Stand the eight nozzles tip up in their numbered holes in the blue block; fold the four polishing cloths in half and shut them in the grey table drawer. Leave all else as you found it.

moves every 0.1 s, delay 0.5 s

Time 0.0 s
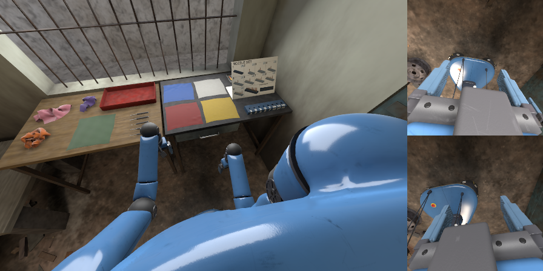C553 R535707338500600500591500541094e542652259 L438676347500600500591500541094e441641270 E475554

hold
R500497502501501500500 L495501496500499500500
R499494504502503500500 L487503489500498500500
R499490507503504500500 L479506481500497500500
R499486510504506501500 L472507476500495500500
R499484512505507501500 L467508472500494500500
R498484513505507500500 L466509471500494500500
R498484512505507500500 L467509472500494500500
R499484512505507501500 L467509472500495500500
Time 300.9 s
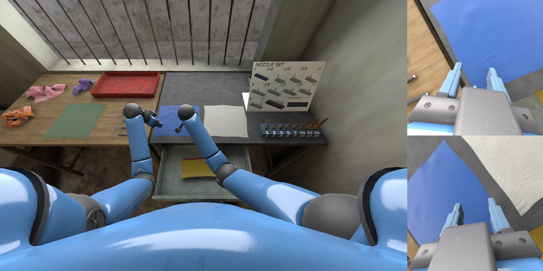C557 R483664382508589544583519447050e521635292 L428664381515590540575516436051e435644286 E500558

R501504506494515505500 L499505507495513506500
R502504507494515505500 L499505507495513506500
R502505507494515505500 L499504507494513506500
R501505507494515505500 L498504507494513506500
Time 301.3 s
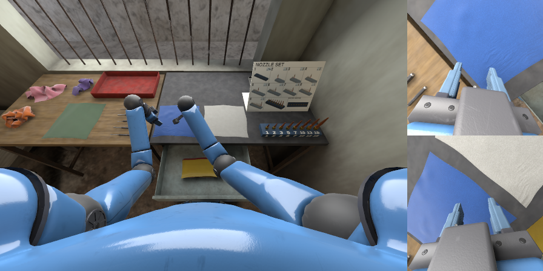C557 R484663385510594533567518428050e519629300 L428664385514595529558516420051e434639295 E500558

R501504507493515505500 L498505507495513505500
R501504506493515505500 L498505507495513505500
R501504506494515505500 L498504507495514506500
R501505507495515505500 L498504507495513506500
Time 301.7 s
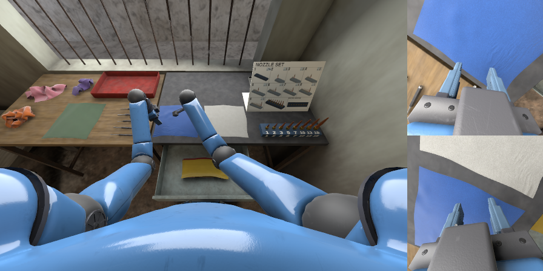C557 R485665387509597523549516414050e518623307 L428666387512597520542513410051e434634302 E500558

R500506506495514504500 L499506506495511505500
R500509505495511504500 L500509504497508504500
R500512502497507503500 L499513501498505502500
R500513500499504501500 L499513499499503501500
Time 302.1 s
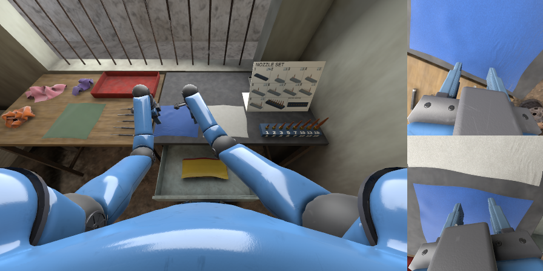C557 R485667391506599511527509404050e518615314 L427668391507599510522508403051e434629309 E500558

R500510499 L499509499
R500505500 L500505500
hold
L500503500
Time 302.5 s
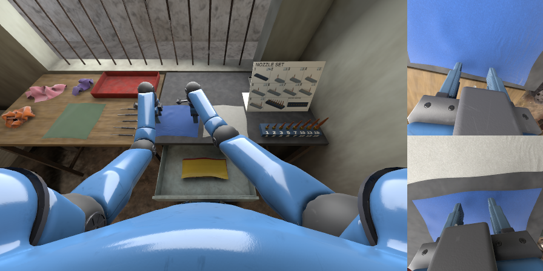C557 R485670393501600502504502400050e518607320 L426671394499600501503501400051e436624314 E500558

hold
L500503500500500500497
L500503500500500500496
L500503500500500500509
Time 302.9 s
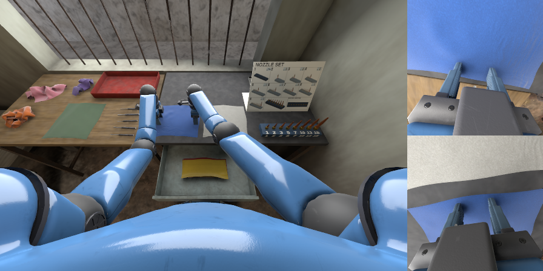C557 R485675394499600500499500400050e518605322 L426675394498600500499500400051e436624315 E500558

hold
hold
L500504500
hold
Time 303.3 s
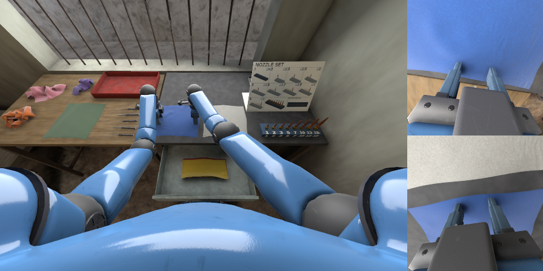C557 R485675394499600500499500400050e518605322 L426675394498600500499500400051e436624315 E500558

R500503500500500500493 L500503499500500500494
hold
hold
R500502500500499500504 L500504499
R500502500500500500505
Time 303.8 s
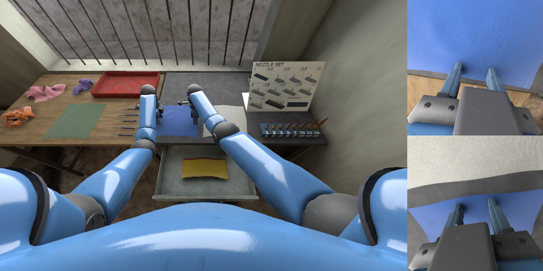C557 R485675394499600500499500400050e518605322 L426675394498600500499500400050e436624315 E500558

hold
R500503500500500500494 L500504500500499500493
hold
L500503501500500500500
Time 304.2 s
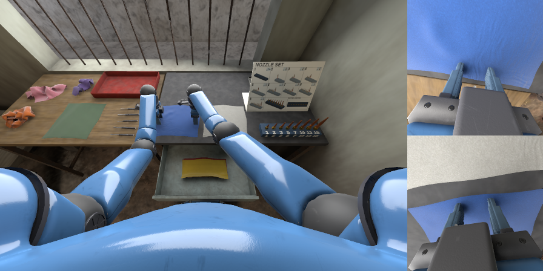C557 R485675394499600500499500400043e518605322 L426675394498600500499500400044e436624315 E500558

hold
R500503501499499500493 L500504501500500500494
hold
R500502500500500500500
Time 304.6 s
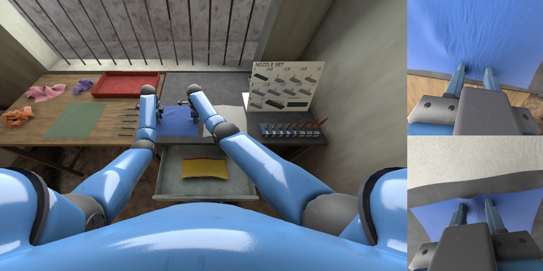C557 R485675394499600500499500400037e518605322 L426675394498600500500500400038e436624315 E500558

L500503500
R500503500500500500494 L500503500500500500493
L500504500
R500503500
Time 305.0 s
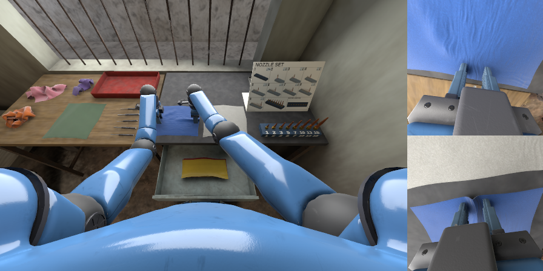C557 R485675394499600500499500400031e518605322 L426675394497600500499500400033e436624315 E500558

hold
R500503500500500500494 L500503500500500500493
hold
L500504500
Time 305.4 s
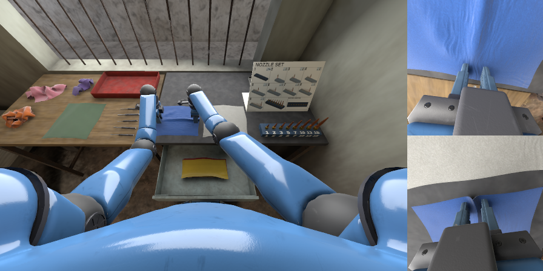C557 R485675394499600500499500400025e518605322 L426675394497600500499500400027e436624315 E500558

hold
R500503500499499500493 L500504500500499499494
hold
R500503501500500500500 L500503501499500500500
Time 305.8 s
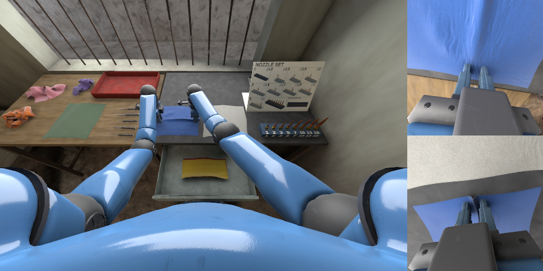C557 R485675394499600500499500400020e518605322 L426675394497600501499501400020e436624315 E500558

L500504501
R500503500500500500495 L500504500500500500495
hold
L500504500500500500497
hold
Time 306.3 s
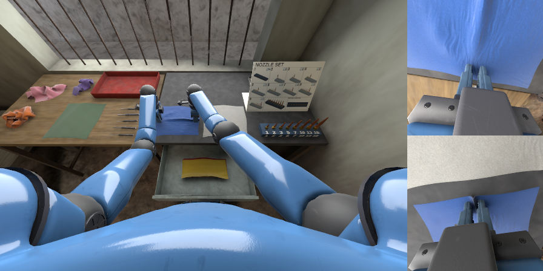C557 R485675394499600500499500400013e518604322 L426675394498600501500501400015e436625315 E500558

R500503500500500500495 L500504500500499500495
hold
hold
L500505500499500500500
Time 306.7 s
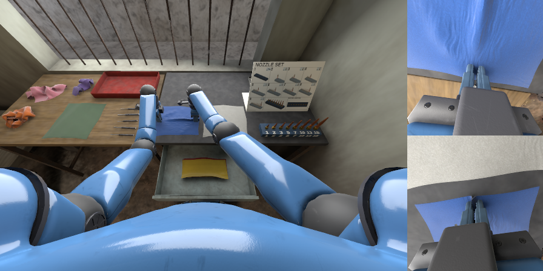C557 R485675394499600500499500400007e518605322 L426675394498600500499500400010e436624315 E500558

hold
hold
L500504500
hold
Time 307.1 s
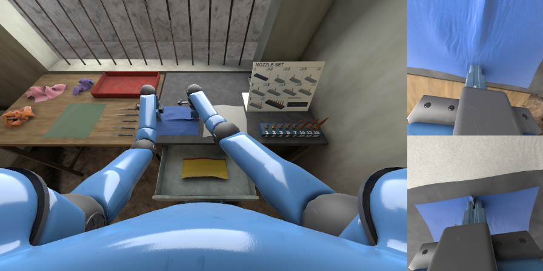C557 R485675394499600500499500400002e518605322 L426675394498600501500501400000e436624315 E500558

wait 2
L500500500
L500498500500500500540
L500496501500500499540
L500495501500500499540
L500497501500500499540
L500500501500500498540
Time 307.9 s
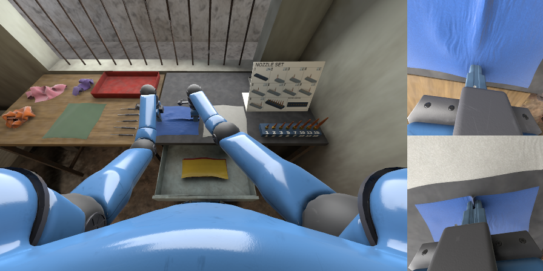C557 R485675394499600500499500400002e518605322 L426675394498600500499500400000e436624315 E500558

L500501502500500499527
L500502501
L500503501
L500504500
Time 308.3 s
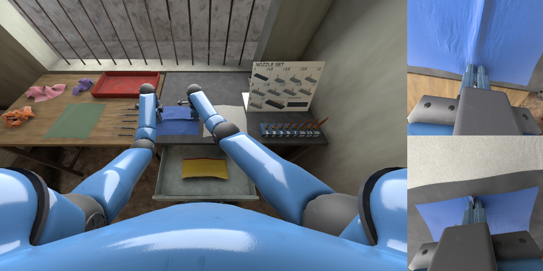C557 R485675394499600500499500400002e518605322 L426673394499600500499500400016e436624315 E500558

L500503500
L500503501
L500502501
hold
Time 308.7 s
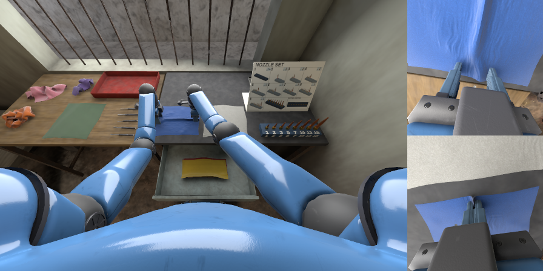C557 R485675394499600500499500400002e518605322 L426674394500600500499500400051e435624315 E500558

hold
hold
hold
L500501501
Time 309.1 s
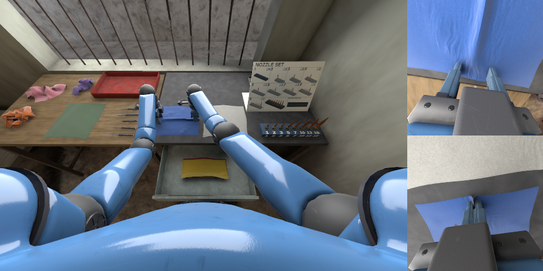C557 R485675394499600500499500400002e518605322 L426675394500600500499500400051e435624315 E500558

L500502502
hold
hold
hold
L500502501
L500503501
L500504501
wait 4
L500504501500500499495
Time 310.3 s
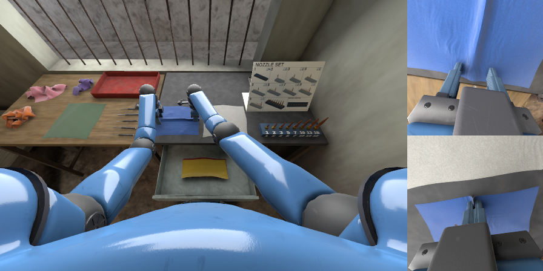C557 R485675394499600500499500400002e518605322 L426675395500600500499500400051e435624316 E500558

hold
hold
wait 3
L500505501500500500496
hold
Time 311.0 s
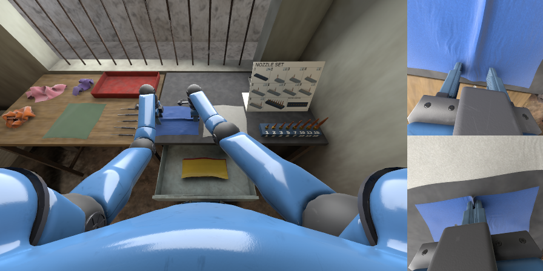C557 R485675394499600500499500400002e518605322 L426675395500600500499500400051e435623316 E500558

L500504501500500500494
hold
L500504501500500500494
hold
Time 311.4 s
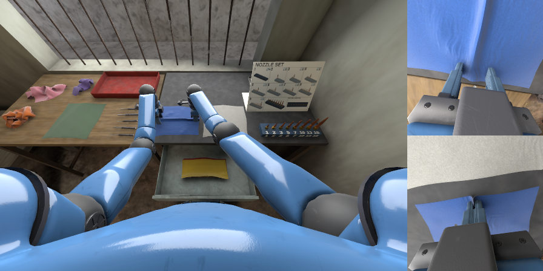C557 R485675394499600500499500400002e518605322 L426675395500600500499500400043e435623316 E500558

L500504500500500500495
hold
L500505501500500499494
hold
